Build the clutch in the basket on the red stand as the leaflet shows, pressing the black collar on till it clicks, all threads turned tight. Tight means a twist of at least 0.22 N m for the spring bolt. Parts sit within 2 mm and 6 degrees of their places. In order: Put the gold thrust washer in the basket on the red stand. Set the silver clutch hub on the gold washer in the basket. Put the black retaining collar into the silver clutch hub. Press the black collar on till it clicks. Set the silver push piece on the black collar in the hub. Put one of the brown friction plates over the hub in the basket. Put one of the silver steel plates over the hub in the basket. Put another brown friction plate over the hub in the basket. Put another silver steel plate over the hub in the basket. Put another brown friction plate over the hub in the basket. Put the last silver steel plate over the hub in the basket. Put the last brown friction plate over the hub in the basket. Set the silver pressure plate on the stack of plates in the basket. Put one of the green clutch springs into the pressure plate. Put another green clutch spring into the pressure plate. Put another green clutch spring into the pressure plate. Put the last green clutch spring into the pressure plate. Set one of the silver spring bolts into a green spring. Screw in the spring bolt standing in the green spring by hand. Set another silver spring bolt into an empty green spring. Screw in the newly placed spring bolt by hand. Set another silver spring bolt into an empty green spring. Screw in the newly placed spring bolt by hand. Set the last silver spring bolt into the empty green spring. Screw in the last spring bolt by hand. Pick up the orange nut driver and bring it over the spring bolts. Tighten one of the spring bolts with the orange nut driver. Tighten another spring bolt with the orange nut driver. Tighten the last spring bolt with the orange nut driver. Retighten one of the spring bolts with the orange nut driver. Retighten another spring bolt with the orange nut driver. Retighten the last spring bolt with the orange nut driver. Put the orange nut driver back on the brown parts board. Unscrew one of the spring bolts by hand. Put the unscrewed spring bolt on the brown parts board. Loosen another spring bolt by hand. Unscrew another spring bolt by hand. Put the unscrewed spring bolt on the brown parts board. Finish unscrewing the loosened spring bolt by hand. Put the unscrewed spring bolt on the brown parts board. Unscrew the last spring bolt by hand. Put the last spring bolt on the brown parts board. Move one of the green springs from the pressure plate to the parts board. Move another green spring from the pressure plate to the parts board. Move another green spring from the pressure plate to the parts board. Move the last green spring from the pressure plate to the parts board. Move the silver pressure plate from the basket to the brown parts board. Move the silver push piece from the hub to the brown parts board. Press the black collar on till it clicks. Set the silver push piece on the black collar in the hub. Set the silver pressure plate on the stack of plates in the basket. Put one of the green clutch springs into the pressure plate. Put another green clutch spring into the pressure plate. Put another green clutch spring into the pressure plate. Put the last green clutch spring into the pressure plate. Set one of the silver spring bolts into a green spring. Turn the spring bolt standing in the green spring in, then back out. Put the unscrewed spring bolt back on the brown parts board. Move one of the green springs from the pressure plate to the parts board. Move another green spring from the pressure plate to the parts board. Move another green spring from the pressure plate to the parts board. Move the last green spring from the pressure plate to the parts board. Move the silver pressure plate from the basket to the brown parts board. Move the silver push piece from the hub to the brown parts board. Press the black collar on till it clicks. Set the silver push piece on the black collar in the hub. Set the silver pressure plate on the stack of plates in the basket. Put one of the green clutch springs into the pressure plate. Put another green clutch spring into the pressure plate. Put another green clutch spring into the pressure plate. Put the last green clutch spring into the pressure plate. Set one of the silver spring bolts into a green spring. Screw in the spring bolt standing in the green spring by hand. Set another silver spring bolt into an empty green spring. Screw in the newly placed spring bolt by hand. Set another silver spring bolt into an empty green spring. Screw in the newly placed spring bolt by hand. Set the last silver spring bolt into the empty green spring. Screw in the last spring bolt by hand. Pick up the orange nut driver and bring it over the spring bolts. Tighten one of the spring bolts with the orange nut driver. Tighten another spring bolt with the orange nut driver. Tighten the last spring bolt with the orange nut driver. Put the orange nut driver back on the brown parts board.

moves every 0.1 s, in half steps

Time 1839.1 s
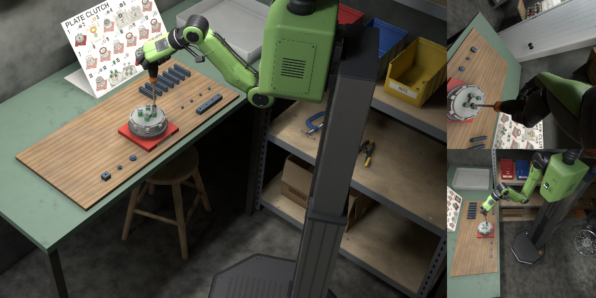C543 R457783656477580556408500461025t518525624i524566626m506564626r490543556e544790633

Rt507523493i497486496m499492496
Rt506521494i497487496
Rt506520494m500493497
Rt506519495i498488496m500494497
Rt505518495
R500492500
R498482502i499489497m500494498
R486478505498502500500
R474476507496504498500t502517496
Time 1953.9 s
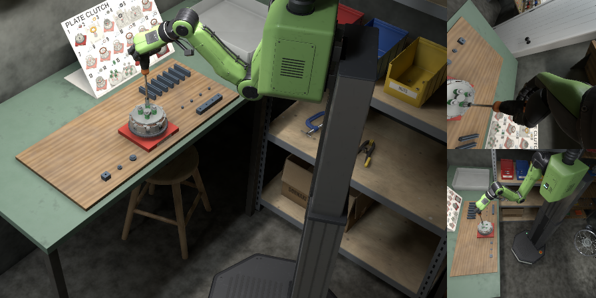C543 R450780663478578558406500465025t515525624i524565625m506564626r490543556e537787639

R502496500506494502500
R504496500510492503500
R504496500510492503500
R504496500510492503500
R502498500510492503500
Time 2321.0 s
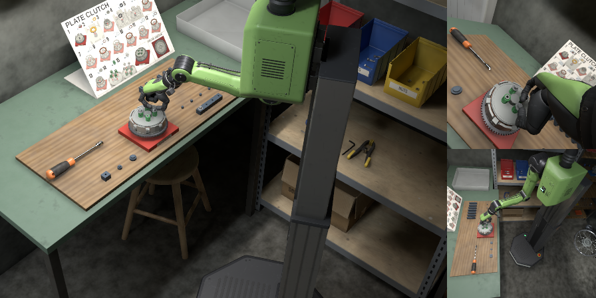C543 R457833659500600500410500544003t514533607i523560608m506543570r490542562e551789637

Rt502499500i497502500m500500504r500499504
Rt504500500i495501500
hold
Ri499499500
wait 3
Rt500504500i500495500
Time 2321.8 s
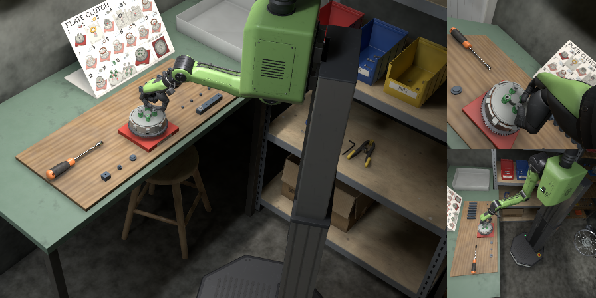C543 R457833659500600500410500544004t517533607i518561608m506543574r490541566e551789637

hold
Ri500495500
Rt501498499i501495499
Rt500498499i500499499
Rt501501498i501497498m500500499r500500499
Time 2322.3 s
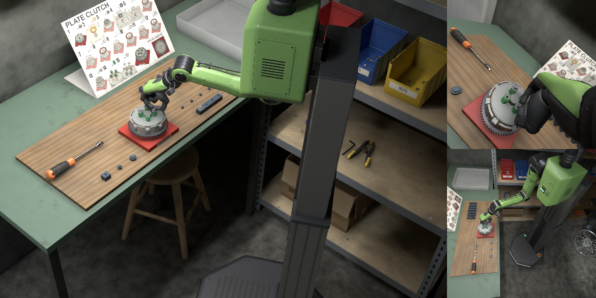C543 R457833659500600500410500544000t518534606i519555608m506543574r490541566e551789637

Rt501504498i501496497m500500497r500500497
hold
Rt500505498i501495498m500500497r500500497
Rm500500497r500500497
Rm500500497
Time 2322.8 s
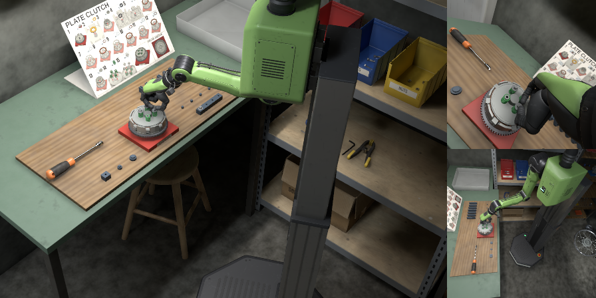C543 R457833659500600500410500544000t518534606i519555608m506543569r490541561e551789637

Rm500500497r500501497
hold
Rm500500497r500501497
hold
Rm500500497r500501498
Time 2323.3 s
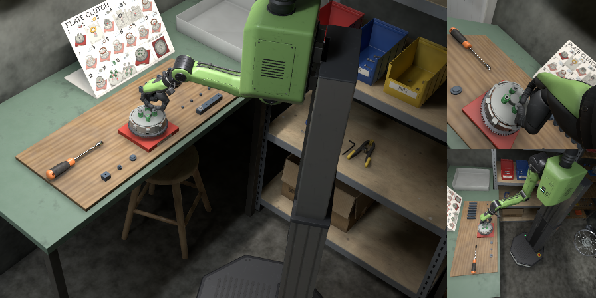C543 R457833659500600500410500544000t518534606i519555608m507543565r490542557e551789637

hold
hold
Rm500501499r500501499
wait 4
Rt501504498i501497498m500500501r500500501
Rt500499500i500503500m500500502r500499502
Rt500498500i500505500m500500503
Rt501497500r500499502
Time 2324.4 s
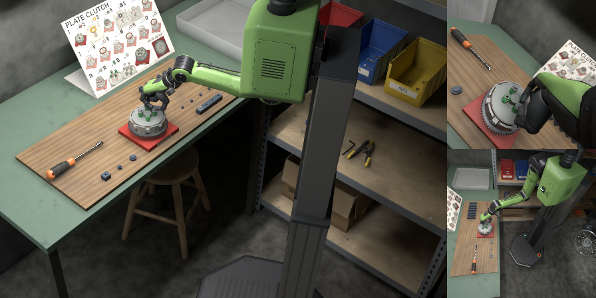C543 R457833659500600500410500544003t518533606i519558608m506544565r490543557e551789637

Ri499503501m500500502r500500502
Rt502499500m500500502r500500502
hold
Rt501502499i500498499m500500502r500500501
Rt500505499i500494499r500500501
Rt500507498i501491497
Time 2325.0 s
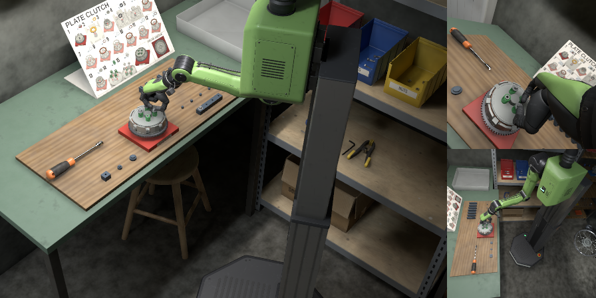C543 R457833659500600500410500544002t520534606i519558608m506544568r490542560e551789637

Rt498506499i501492498
Rt498506498m500500501r500500501
hold
Rt498506497i502493497
Rt498507497i503493497
Rt497507497
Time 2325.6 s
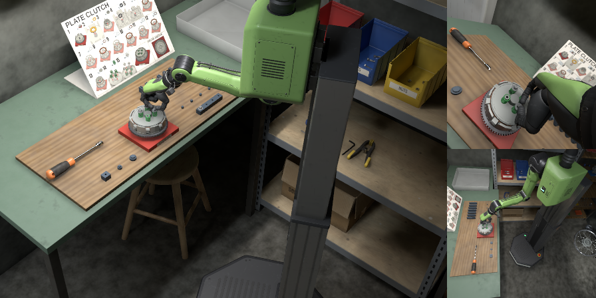C543 R457833659500600500410500544000t517535607i520556609m507544569r490542561e551789637

Rt498508497
Rt498508497i501492496
Rt498509497
Rt496502499i502498499
Rt495499499i501502500
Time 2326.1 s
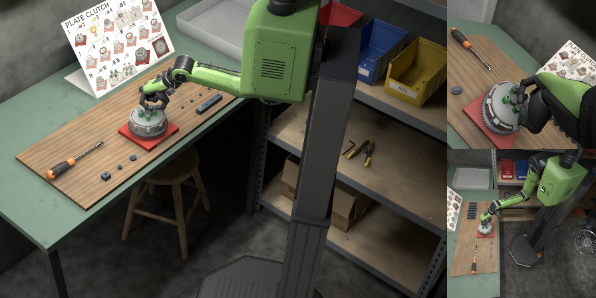C543 R457833658500600500410500544000t512537607i526553608m507544569r490542561e551789637

Rt495498499i502504500
Rt498497500i501504500
Rt504497500i497504500
Rt509497500i492504500
Rt511498500i492503500
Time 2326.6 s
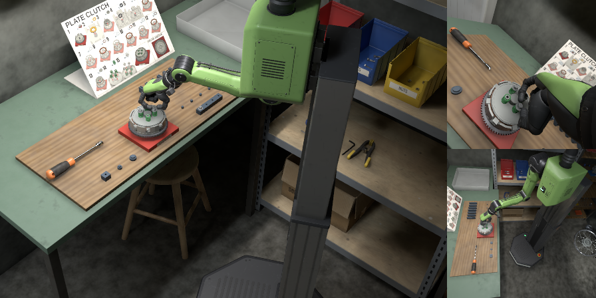C543 R457833659500600500410500544003t513533606i524559608m507544569r490542561e551789637

Ri495500500m500500501
Rt503503499i498496499
Rt500506498i500492498
Rt500508498i501491498
Rt498506499i501493498
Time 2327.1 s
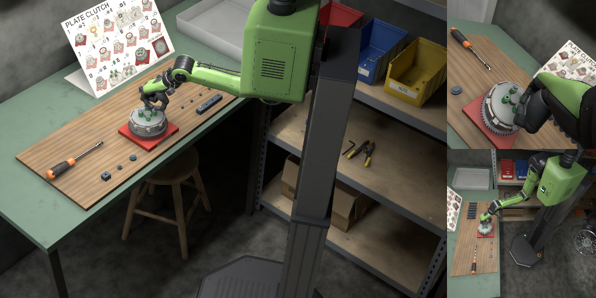C543 R457833659500600500410500544001t520534606i519556608m507544570r490542561e551789637

Rt498506498
Rt498506497i502493496
Rt498507497
Rt497507497i503493497
Rt497508497
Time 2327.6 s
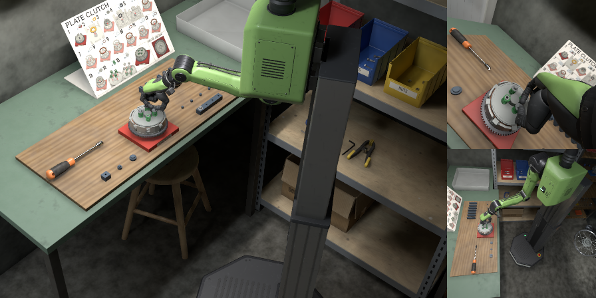C543 R457833659500600500410500544000t516535607i521555609m507544570r490542561e551789637

Rt498508497i502492497
Rt499508497
hold
Rt497500499i502500499
Rt495498499i502503499
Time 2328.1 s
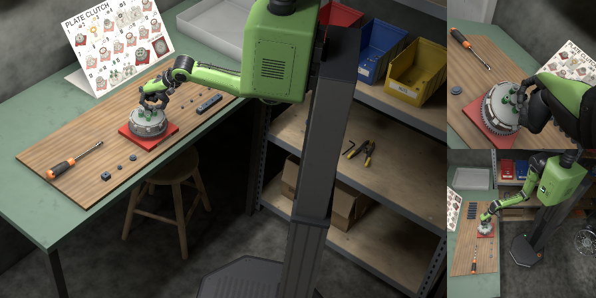C543 R457833659500600500410500544000t512537607i526553609m507544570r490542561e551789637

Rt497498500
Rt501497500i499505500
Rt507497500i494505501
Rt510497500i491504501
Rt509499500i493501500
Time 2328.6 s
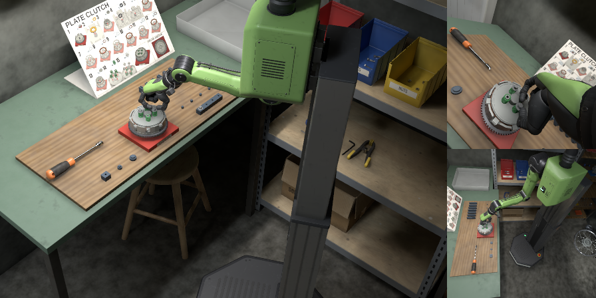C543 R457833659500600500410500544004t515533606i521560609m507544570r490542561e551789637

Rt505501499i497497499
Rt501505498i500493498
Rt500507498i501491498
Rt498506499i501493498
hold
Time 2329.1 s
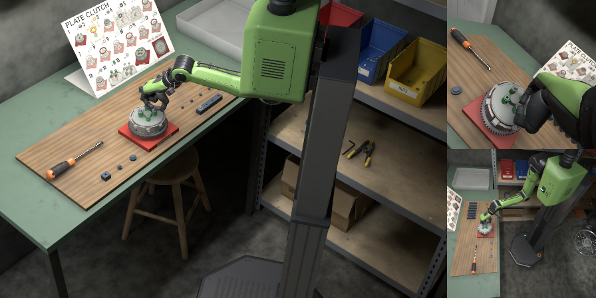C543 R457833659500600500410500544000t519535607i518556609m507544570r490542561e551789637

Ri502493497
Rt498506497
Rt498507497i503493497
Rt497508497
Ri501492497
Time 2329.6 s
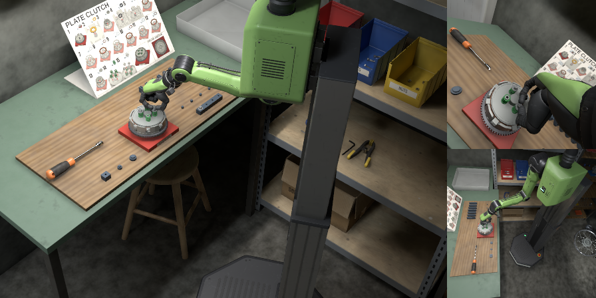C543 R457833659500600500410500544000t515535607i523555609m507544570r490542561e551789637

Rt498508497
Rt499508497i500492496
Rt496502499i502498499
Rt494499499i503502499
Rt495498499i502504499
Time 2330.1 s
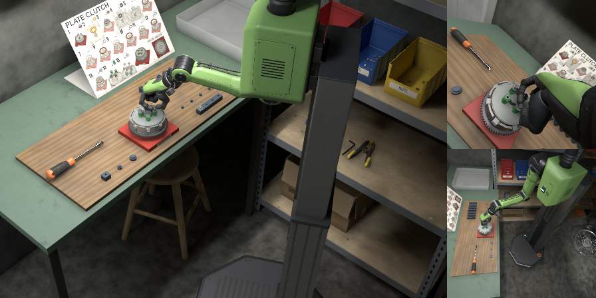C543 R457833659500600500410500544000t509537606i527554608m507544570r490542561e551789637

Rt500497500i501504500
Rt505497500i496504500
Rt510497500i492504500
Rt510498500i492503500
Rt506500500i495499500
